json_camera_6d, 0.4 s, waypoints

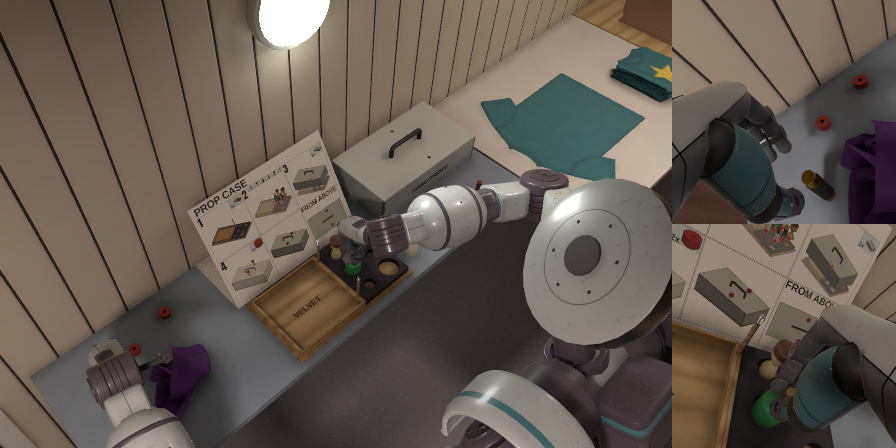R 40 82 1669, -2 60 80, -43 -72 54, 7, tips 22 43 153, 30 67 155, 6 74 155. L -464 338 1402, -2 62 79, 65 61 -46, 45, tips 22 -25 154, 30 -91 155, 6 -90 155. Base. Camera 2230, 0 -64 -77
{"right": {"position": [0.040, 0.082, 1.669], "rotation": [-0.902, 0.331, -0.279, -0.432, -0.725, 0.537], "gripper": 0.007, "thumb": [0.022, 0.043, 0.153], "index": [0.030, 0.067, 0.155], "middle": [0.006, 0.074, 0.155]}, "left": {"position": [-0.464, 0.338, 1.402], "rotation": [0.763, -0.497, 0.413, 0.646, 0.610, -0.459], "gripper": 0.045, "thumb": [0.022, -0.025, 0.154], "index": [0.030, -0.091, 0.155], "middle": [0.006, -0.090, 0.155]}, "base": [0.000, 0.000, 0.000]}

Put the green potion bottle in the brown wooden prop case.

{"right": {"position": [0.041, 0.082, 1.670], "rotation": [-0.902, 0.331, -0.279, -0.432, -0.724, 0.537], "gripper": 0.010, "thumb": [0.022, 0.041, 0.154], "index": [0.030, 0.069, 0.154], "middle": [0.006, 0.077, 0.155]}, "left": {"position": [-0.464, 0.338, 1.402], "rotation": [0.763, -0.497, 0.413, 0.646, 0.610, -0.459], "gripper": 0.045, "thumb": [0.022, -0.025, 0.154], "index": [0.030, -0.091, 0.155], "middle": [0.006, -0.090, 0.155]}, "base": [0.000, 0.000, 0.000]}
